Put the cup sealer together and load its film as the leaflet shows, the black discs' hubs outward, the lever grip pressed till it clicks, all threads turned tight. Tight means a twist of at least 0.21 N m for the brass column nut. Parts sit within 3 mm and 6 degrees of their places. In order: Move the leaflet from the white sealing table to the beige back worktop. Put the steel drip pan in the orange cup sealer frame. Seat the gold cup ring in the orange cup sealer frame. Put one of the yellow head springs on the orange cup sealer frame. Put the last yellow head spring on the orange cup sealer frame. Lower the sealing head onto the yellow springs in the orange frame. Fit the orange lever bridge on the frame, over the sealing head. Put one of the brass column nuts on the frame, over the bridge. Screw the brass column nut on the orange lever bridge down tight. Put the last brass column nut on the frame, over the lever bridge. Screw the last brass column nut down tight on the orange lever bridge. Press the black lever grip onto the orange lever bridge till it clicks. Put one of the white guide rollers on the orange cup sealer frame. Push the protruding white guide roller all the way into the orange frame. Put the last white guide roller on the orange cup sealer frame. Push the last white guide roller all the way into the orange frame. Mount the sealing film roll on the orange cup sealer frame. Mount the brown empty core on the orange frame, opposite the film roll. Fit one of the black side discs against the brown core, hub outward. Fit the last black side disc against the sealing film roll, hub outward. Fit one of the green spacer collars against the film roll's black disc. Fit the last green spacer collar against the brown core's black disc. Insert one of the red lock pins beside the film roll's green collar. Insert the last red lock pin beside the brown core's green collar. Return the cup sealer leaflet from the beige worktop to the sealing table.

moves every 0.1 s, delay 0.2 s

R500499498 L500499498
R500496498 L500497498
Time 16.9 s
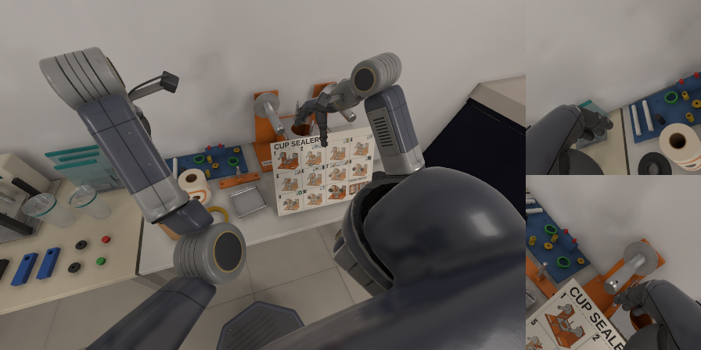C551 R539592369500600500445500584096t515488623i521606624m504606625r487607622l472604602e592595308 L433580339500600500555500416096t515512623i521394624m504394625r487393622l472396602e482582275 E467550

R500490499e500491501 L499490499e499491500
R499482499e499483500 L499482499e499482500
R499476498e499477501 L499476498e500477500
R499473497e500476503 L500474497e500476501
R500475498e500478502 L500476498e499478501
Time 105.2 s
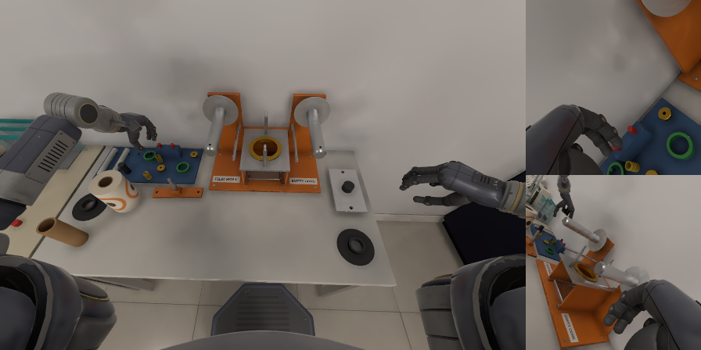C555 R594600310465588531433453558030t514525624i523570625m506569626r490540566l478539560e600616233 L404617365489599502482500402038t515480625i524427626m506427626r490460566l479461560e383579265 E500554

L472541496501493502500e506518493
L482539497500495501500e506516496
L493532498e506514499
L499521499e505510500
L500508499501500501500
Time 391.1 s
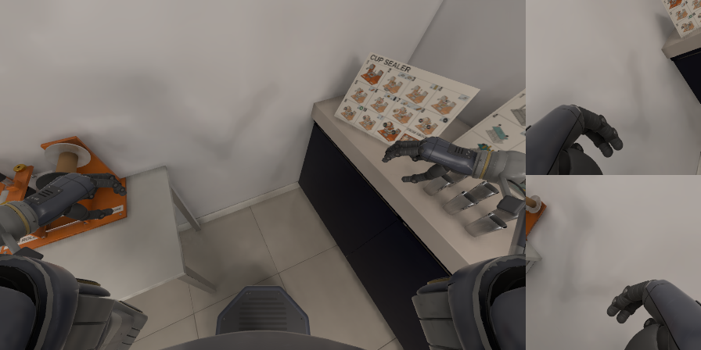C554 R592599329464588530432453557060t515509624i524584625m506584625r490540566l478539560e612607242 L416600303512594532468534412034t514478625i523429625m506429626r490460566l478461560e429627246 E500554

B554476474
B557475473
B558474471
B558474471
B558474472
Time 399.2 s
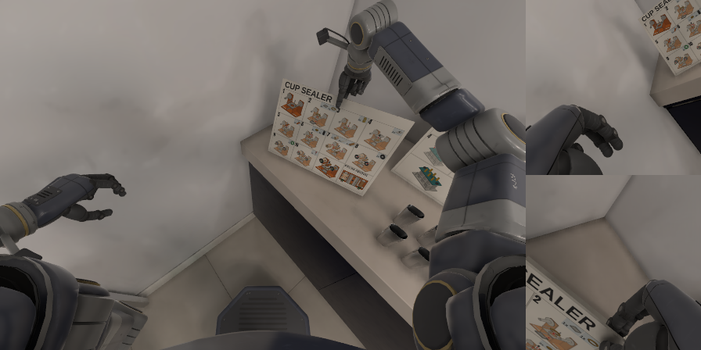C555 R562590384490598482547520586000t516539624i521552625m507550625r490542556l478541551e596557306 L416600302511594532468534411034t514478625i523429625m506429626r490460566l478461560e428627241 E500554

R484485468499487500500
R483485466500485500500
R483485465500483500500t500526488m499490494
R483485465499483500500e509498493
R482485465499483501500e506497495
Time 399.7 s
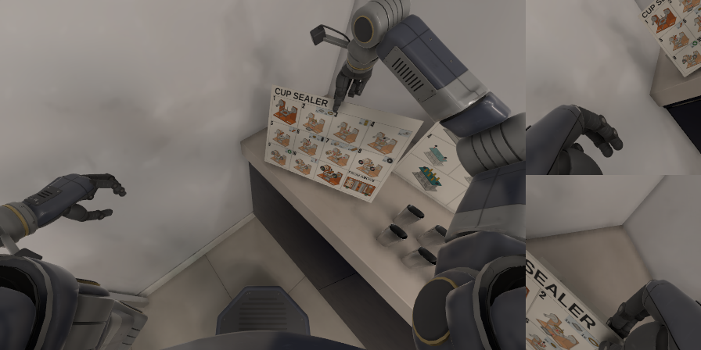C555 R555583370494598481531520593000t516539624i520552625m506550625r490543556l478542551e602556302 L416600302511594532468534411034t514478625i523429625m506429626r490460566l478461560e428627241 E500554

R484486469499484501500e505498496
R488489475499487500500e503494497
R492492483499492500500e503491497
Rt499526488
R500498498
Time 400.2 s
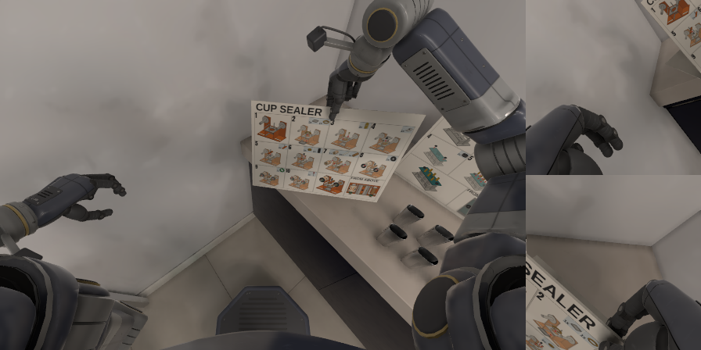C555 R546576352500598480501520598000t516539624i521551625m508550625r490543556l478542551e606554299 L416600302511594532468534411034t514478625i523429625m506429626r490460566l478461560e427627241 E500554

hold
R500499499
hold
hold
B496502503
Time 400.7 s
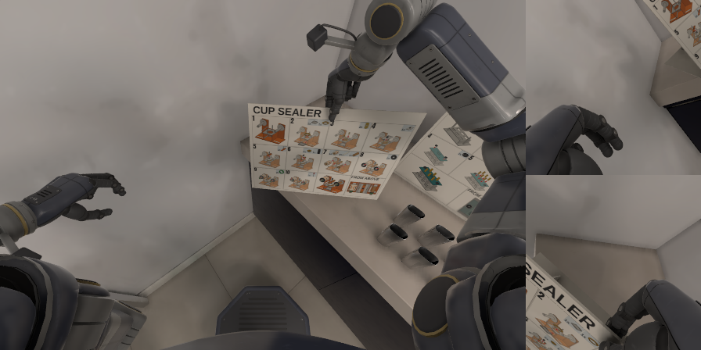C555 R546575351500598479499521598000t516538624i521551625m508550625r490543556l478542551e606553299 L416599302511594532468534411034t514478625i523429625m506429626r490460566l478461560e427627241 E500554

Rt498526488m497489494 B489505508
B480508514
B473512519
B465515524
B459517529
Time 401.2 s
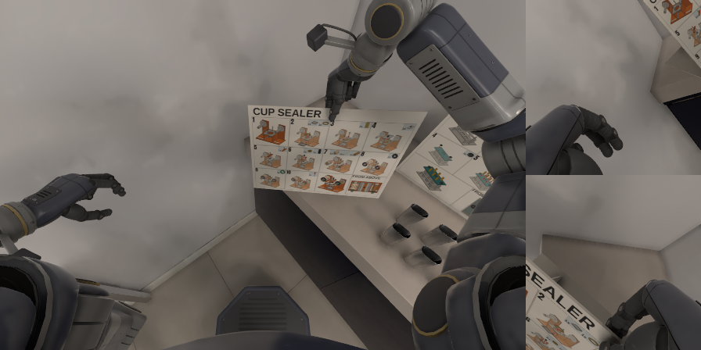C555 R546576350500598479499521598000t515538624i521551625m508550625r490543556l478542551e604553296 L416599301511594532468533411034t514478625i523429625m506429626r490460566l478461560e425626237 E500554

B453519534
B448521537
B444523540
B440524543
B438525544
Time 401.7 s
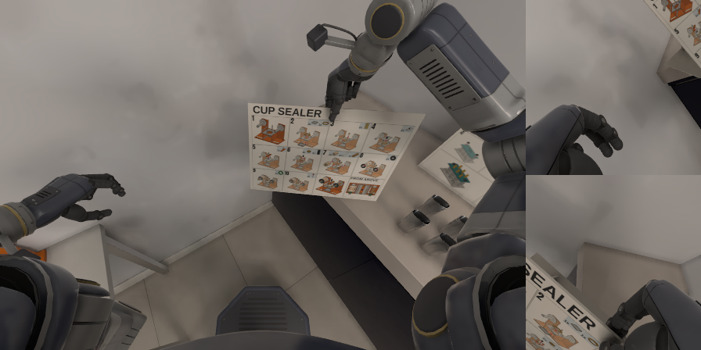C555 R546575351500598479499521598000t515538624i521551625m508550625r490543556l478542551e604553296 L416599301511594532468534411034t514478625i523429625m506429626r490460566l478461560e425627236 E500554

Rt497526488i500487494 B436526545
B436526546
Ri499489495 B437525545
Ri498494497 B439524543
Ri498496498m497487492 B442523541
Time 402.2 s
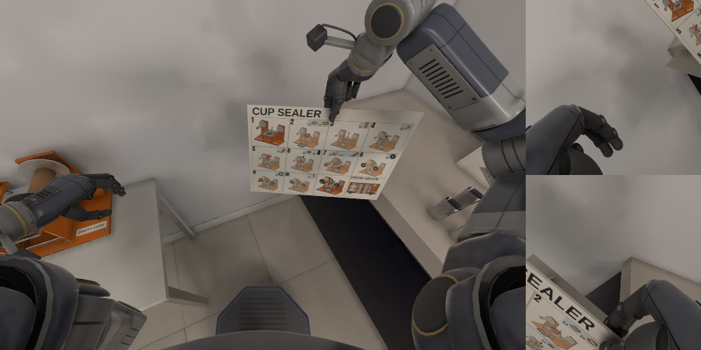C555 R546575351500598479499521598000t515538624i525550625m508550625r490543556l478542551e607553299 L416599302512594532468534411034t514478625i523429625m506429626r490460566l478461560e428627241 E500554

L502499499 B446522539
B450521536
Rt501525488i498493497m500487492 B455518532
B462516527
Ri497490496m502489494 B469513522
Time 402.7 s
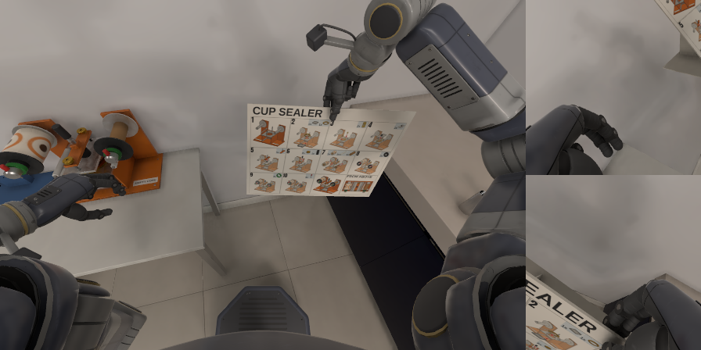C554 R546575351500598479499521598000t513539624i525552625m504551625r490543556l478542551e605553298 L416600302512594532468534411034t514478625i523429625m506429626r490460566l478461560e426627239 E500554

Rm504491496 B477510517
Rt502524489m502489495 B484507512
Rm499486493 B492504506
B498502501
Rt503524489i497493497m499484491 B500505500
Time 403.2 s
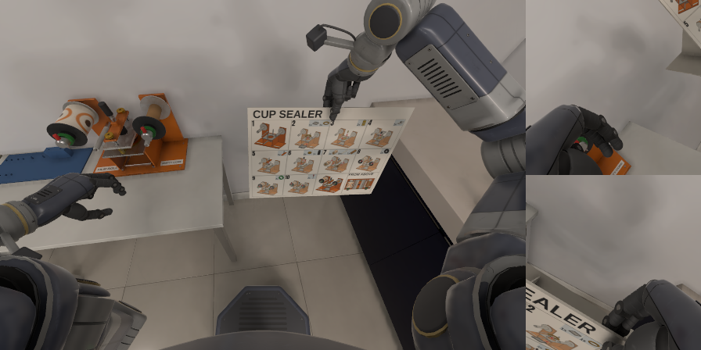C554 R546575352500598479499521598000t512540623i525551625m505553626r490543556l478542551e607553300 L416599303512594532468534411034t514478625i523429625m506429626r490460566l478461560e427627242 E500554

B500512501
Rt504524489m496483490 B499519502
B498524502
Rt505524489i497491496m497484491 B497529503
Rm499485492 B497535504
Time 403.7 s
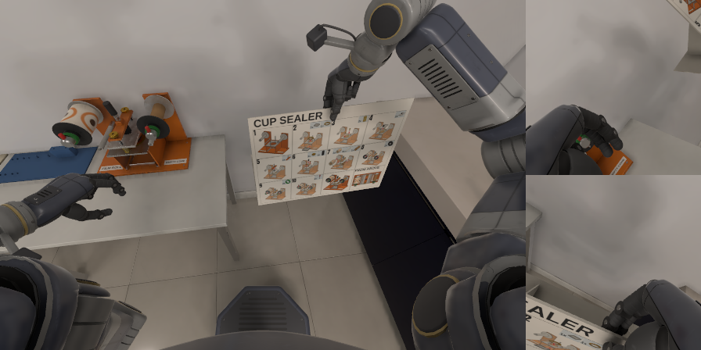C555 R545576351500598479499521598000t512540623i524551625m507552626r490543556l478542551e603553298 L415599302511594532468534411034t514478625i523429625m506429626r490460566l478461560e424627241 E500554

B496540504
B496544504
Rt506524489i497490496m501486492 B496549505
B496553505
B495556506
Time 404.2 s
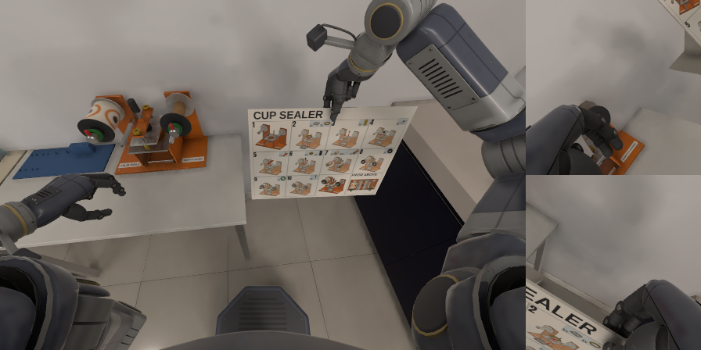C555 R546576351500598479499521598000t512539623i524551625m503552626r490543556l478542551e603553299 L416599302511594532468534411034t514478625i523429625m506429626r490460566l478461560e423627241 E500554

Ri497489495m502488493 B495559506
B494562506
B494564506
B494566507
B494567507
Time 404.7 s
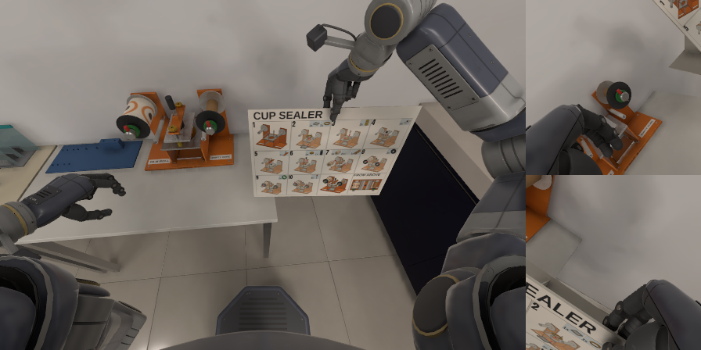C555 R546576351500598479499521598000t512539623i525551625m502551625r490543556l478542551e602553298 L416599302511594532468534411034t514478625i523429625m506429626r490460566l478461560e423627241 E500554

Rt507525488 B494568507
B495568507
B495567507
Ri496488495 B494566506
B494565506
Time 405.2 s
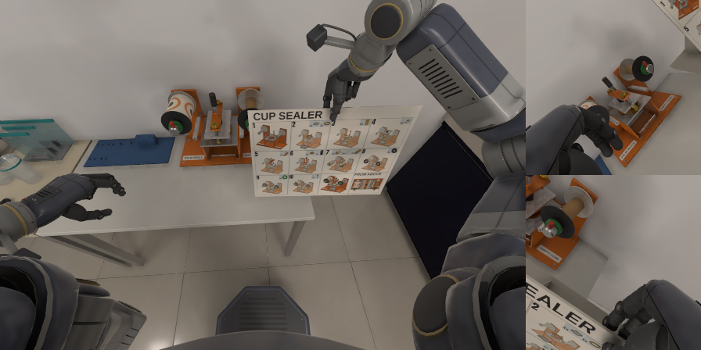C555 R546575351500598479499521598000t513539623i525551625m502551625r490543556l478542551e603553299 L416599302511594532468534411034t514478625i523429625m506429626r490460566l478461560e424627241 E500554

B494563506
B495560507
B495557506
B495553505
Ri495488494m503487493 B495550505
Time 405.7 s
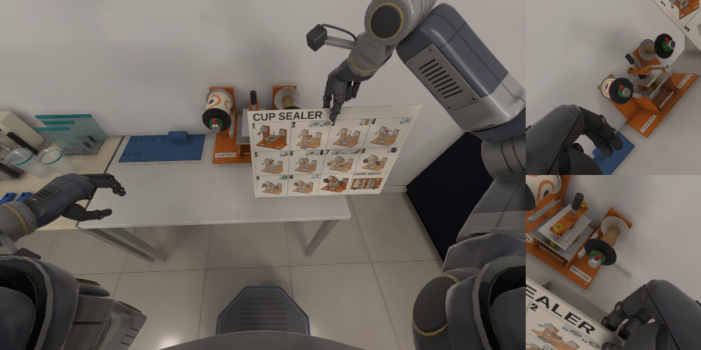C555 R546575351500598479499521598000t513539623i526551625m502551625r490543556l478542551e607553299 L416600302512594532468534411034t514478625i523429625m506429626r490460566l478461560e428627242 E500554

B496546505
B497541504
B497535503
B497530503
B498525503
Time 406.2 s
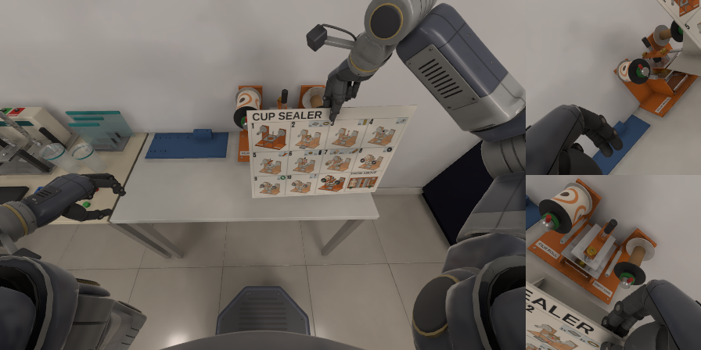C555 R546575351500598479499521598000t514539623i526550625m507551626r490543556l478542551e606553299 L416600302512594532468534411034t514478625i523429625m506429626r490460566l478461560e426627241 E500554

B499520502
Ri494487494 B499514501
B499508501
hold
hold
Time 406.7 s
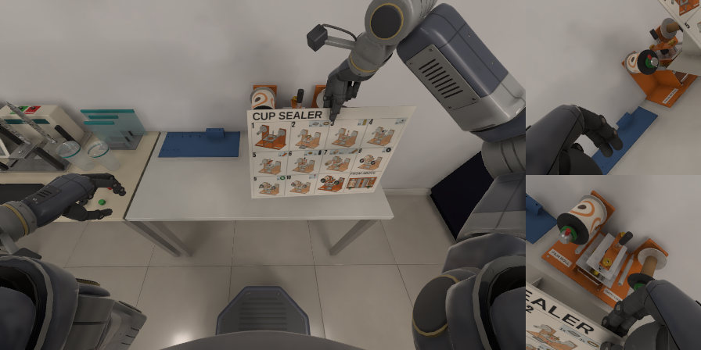C555 R546575351500598479499521598000t514539623i525550625m507551626r490543556l478542551e607553299 L416600302512594532468534411034t514478625i523429625m506429626r490460566l478461560e428627241 E500554

hold
hold
hold
hold
R496503508
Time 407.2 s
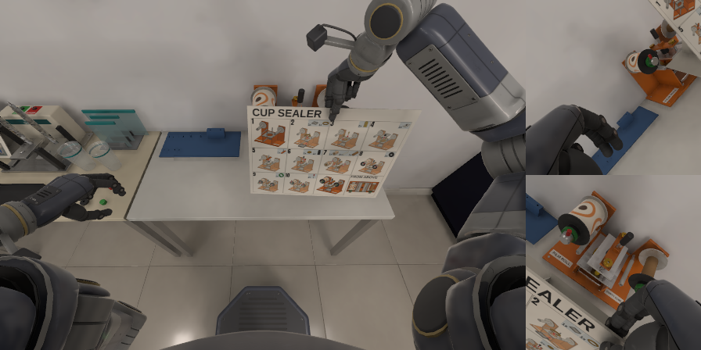C555 R546576351500598479499521598000t515539623i521551625m507551625r490543556l478542551e606553299 L416599302511594532468534411034t514478625i523429625m506429626r490460566l478461560e427627241 E500554

R493509519500499500500
R491517525
R491525526
R493532520
R496537513501499500500e496517502
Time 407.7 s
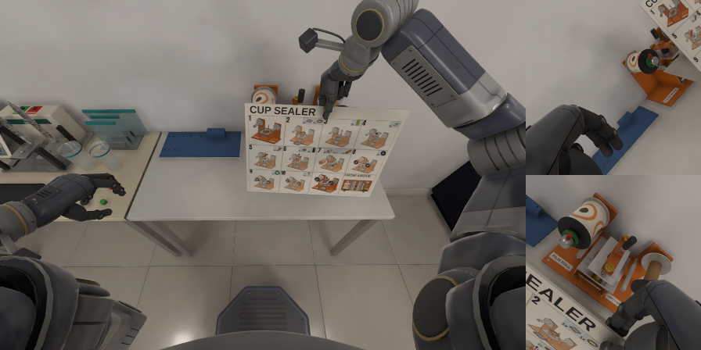C555 R543580358500598479498521598000t515539623i521551625m507551625r490543556l478542551e603555302 L416599302511594532468534411034t514478625i523429625m506429626r490460566l478461560e427627242 E500554

R498540507i499487494m498487492e499519499
R498540504e499521498
R498541504e498521498
R498540505e497520498
R498538504e497520497
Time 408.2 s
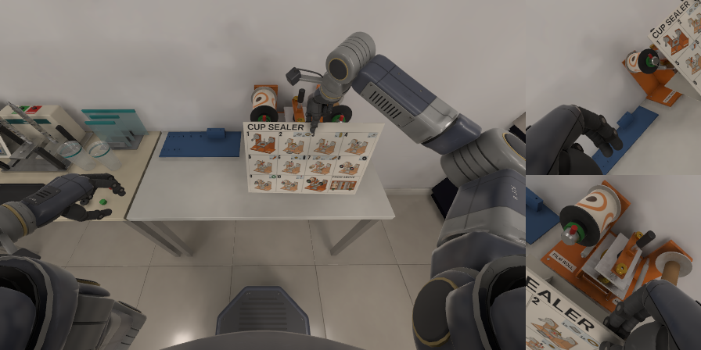C555 R540601366501598479498521598000t515538624i525551625m505550625r490543556l478542551e600565303 L416599302511594532468534411034t514478625i523429625m506429626r490460566l478461560e427627241 E500554

R499535503e497518497
R500528501e497514498
R500520500e498510498
R501513505
R501510511
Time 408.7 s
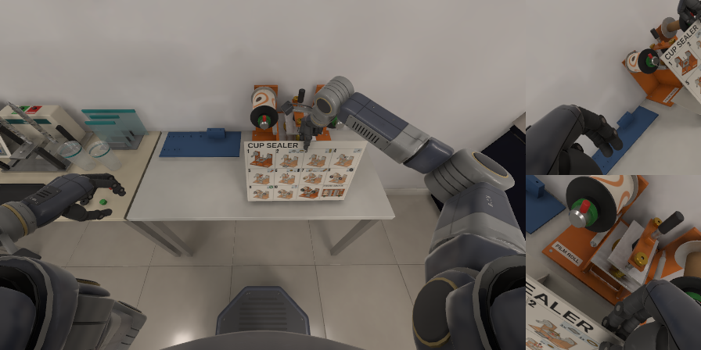C555 R539623369501598479498521598000t516538624i525550625m504550625r490543556l478542551e599576301 L416599302511594532468534411034t514478625i523429625m506429626r490460566l478461560e427627241 E500554

R501508514
R501506516
R502506516
R502507514t502526489
R502506513
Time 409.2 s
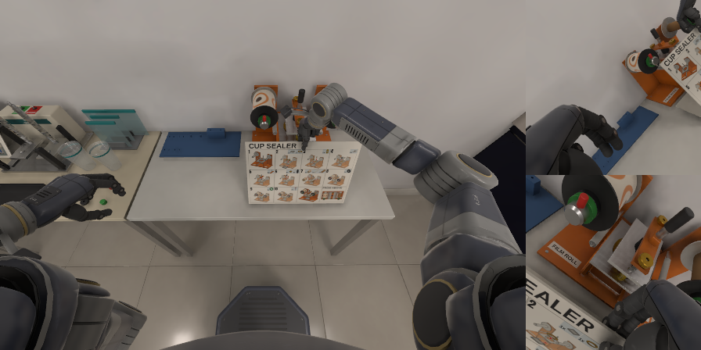C555 R540628376500598479498521598000t516538623i525550625m504550625r490543556l478542551e594578304 L416600302511594532468534411034t514478625i523429625m506429626r490460566l478461560e427627241 E500554

R502506512
R502506511
R501504509i494487493
R501502505
Rm501486491
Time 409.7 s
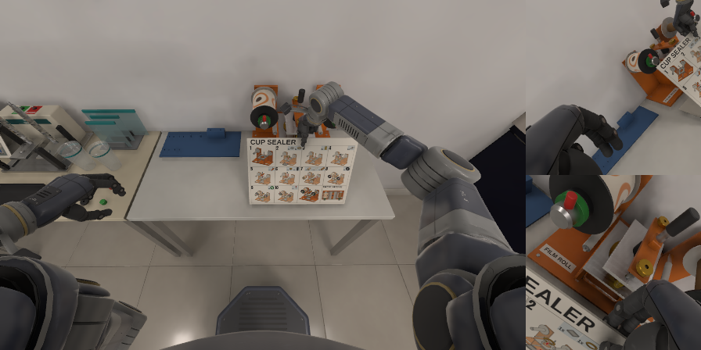C555 R541632383501598479498521598000t515539624i526551625m504551625r490543556l478542551e590578306 L416600302511594532468534411034t514478625i523429625m506429626r490460566l478461560e427627241 E500554

R500499499t504524489i501486494
hold
hold
Rt501524489i495485493
hold
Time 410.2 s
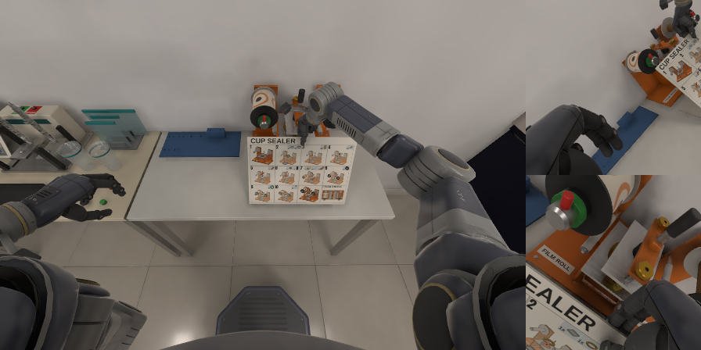C555 R541633385500598479498521598000t516539624i526551625m505551626r490543556l478542551e589578307 L416599302511594532468534411034t514478625i523429625m506429626r490460566l478461560e427627241 E500554

R500499500
hold
Ri491485493
hold
hold
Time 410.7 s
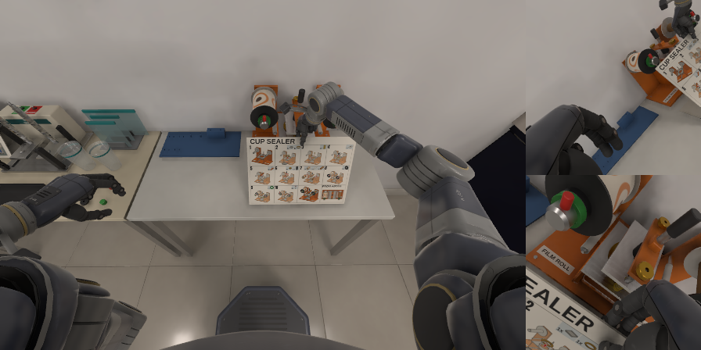C555 R540633385501598479498521598000t516538624i528550625m505551625r490543556l478542551e588578307 L416600302511594532468534411034t514478625i523429625m506429626r490460566l478461560e427627241 E500554

Rt500513495i494492496m500493496
Rt500501500i500501500m500501500
Rt500499500i501502500m500502500
Rt500498500i502502500m500502500
Rt500497500i501503500m500503500
R500499499t500492500i502510500m500510500r500499502l500499501
Rt499486500i500516500m500515500r500498506l501498505
Rt499491500i497513500m501512500r500499504l500499503
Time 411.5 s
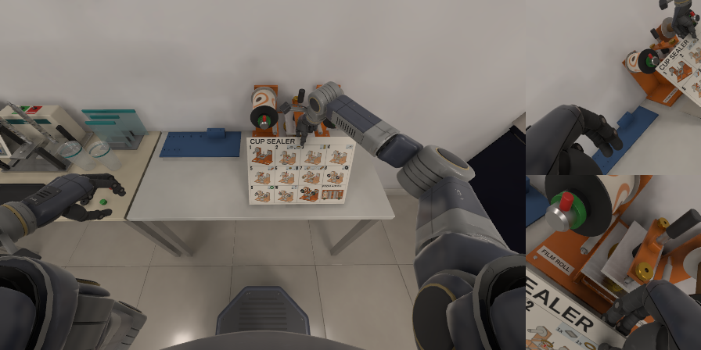C555 R540632385500598479498521598005t516535624i529555625m505555626r490543556l478542551e588578307 L416600302511594532468534411034t514478625i523429625m506429626r490460566l478461560e427627241 E500554

Rr500497504l501499505
Ri496502500r500498503l501499504
Rm500501500r500499503
Rr500500502l500500502
Ri499500500r500500502l500500501
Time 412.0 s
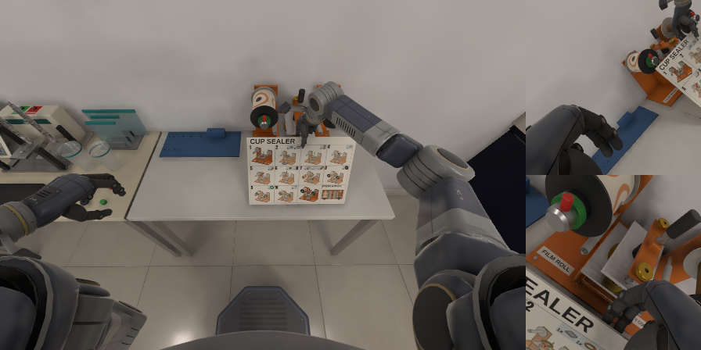C555 R540632385500598479498521598030t515524624i525569625m506569626r490539563l479540558e588578307 L416600302511594532468534411034t514478625i523429625m506429626r490460566l478461560e427627241 E500554

R501499499
R501497500r500501501
R501493501r500501501
R500487503e498490504
R500479504e497486506
R502471501501499500500e502484504
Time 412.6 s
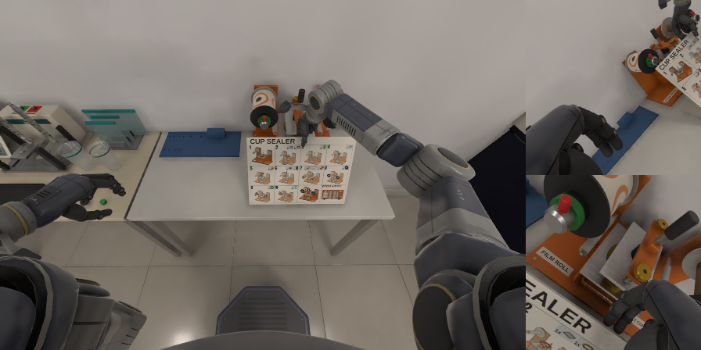C555 R540630386500598479498521598031t515524624i524570625m506569626r490540565l479539559e588576308 L416600302511594532468534411034t514478625i523429625m506429626r490460566l478461560e427627241 E500554

R505464496502496501500e509485500
R512467485503492503500
R519479471505488505500
R523490461506485506500
R524492458507483506500
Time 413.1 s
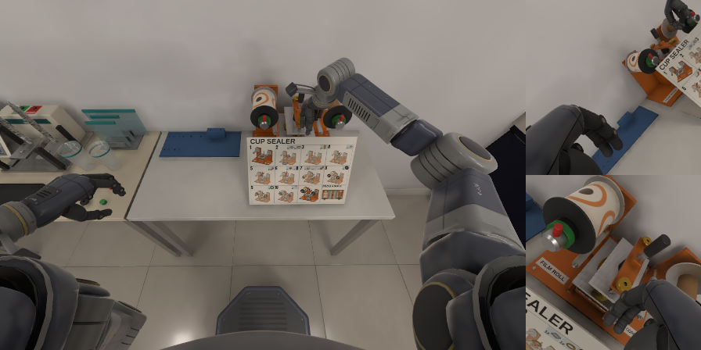C555 R544615383499599483489517598031t515524624i524570625m506569626r490540566l479539559e599572302 L416600302512594532468534411034t514478625i523429625m506429626r490460566l478461560e428627241 E500554

R524493458507483506500e535518455
R523493459507484506500e530517453
R522493459506484506500
R523493459506483506500
R523493460507483506500
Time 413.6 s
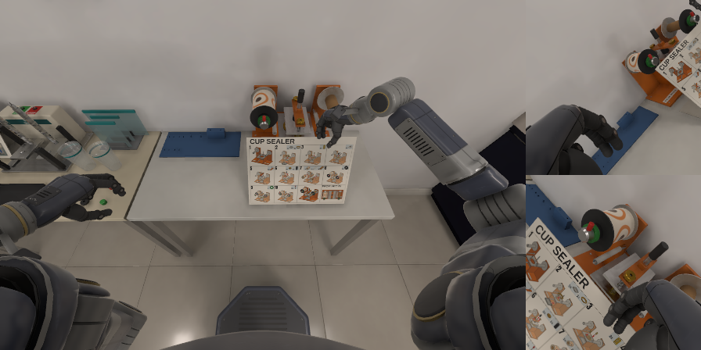C555 R556611362492600496458500591031t515524624i524570625m506569626r490540566l479539559e617583277 L416599302511594532468534411034t514478625i523429625m506429626r490460566l478461560e427627242 E500554

R523493459507483506500
R524493459506483505500e503516457
R524493460506483505500e500514461
R523493460506483506500e497514464
R523493460506483506500e495513468
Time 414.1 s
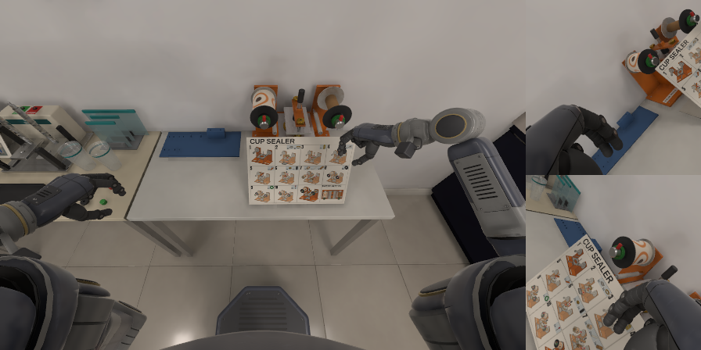C555 R568607342483598504435485575031t515524624i524570625m506569626r490540566l479539559e620592257 L416599302511594532468534411034t514478625i523429625m506429626r490460566l478461560e427627242 E500554

R523493460506483506500e494510472
R523493460506483506500e494508475
R524493460506483506500e495506479
R524493460506483506500e496504482
R521494464506485505500e497501486
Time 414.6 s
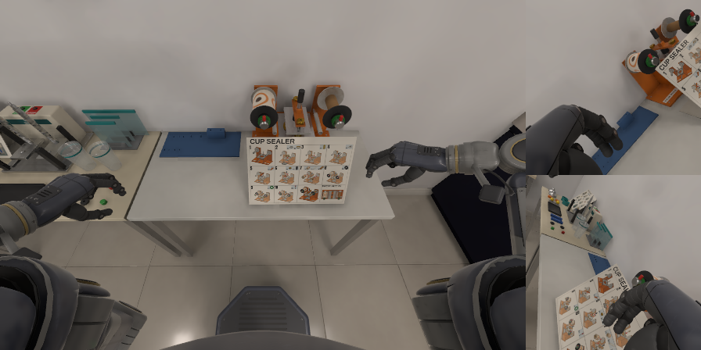C555 R582603319469594510417468545031t515524624i524570625m506569626r490540566l479539559e617599237 L416600302511594532468534411034t514478625i523429625m506429626r490460566l478461560e427627242 E500554

R517495471505488504500e499500491
R511497481502492503500e500499496
R505499491500496502500
hold
hold
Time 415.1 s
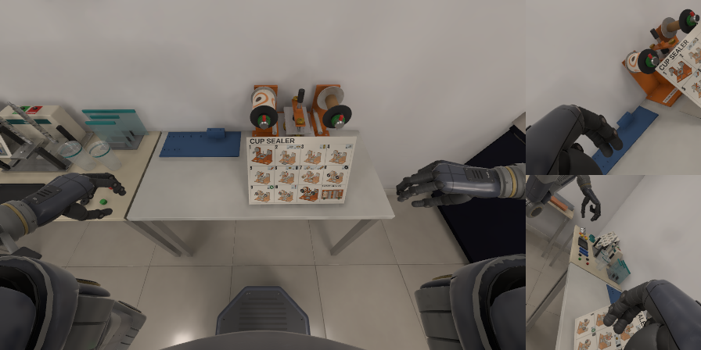C554 R590600304459591511412458523031t515524624i524570625m506569626r490540566l479539559e616600232 L416599302511594532468534411034t514478625i523429625m506429626r490460566l478461560e427627242 E500554

hold
R499499499
hold
hold
hold
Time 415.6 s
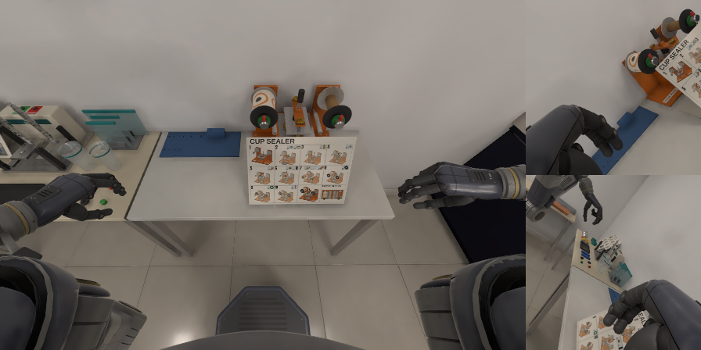C555 R590600304459591510412458523031t515524624i524570625m506569626r490540566l479539559e616600232 L416600302511594532468534411034t514478625i523429625m506429626r490460566l478461560e427627242 E500554

hold
hold
hold
hold
hold
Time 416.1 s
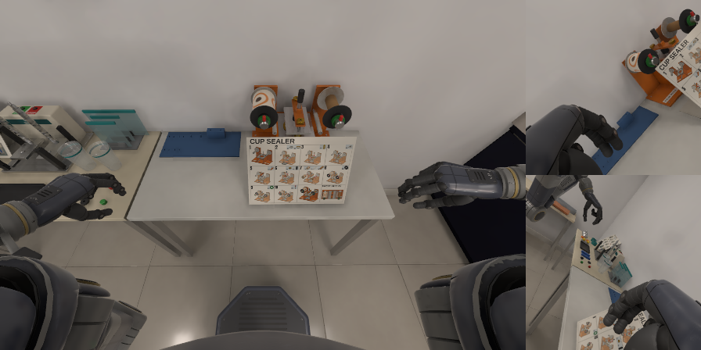C555 R590600304459591510412458523031t515524624i524570625m506569626r490540566l479539559e616599232 L416600302511594532468534411034t514478625i523429625m506429626r490460566l478461560e427627242 E500554

done
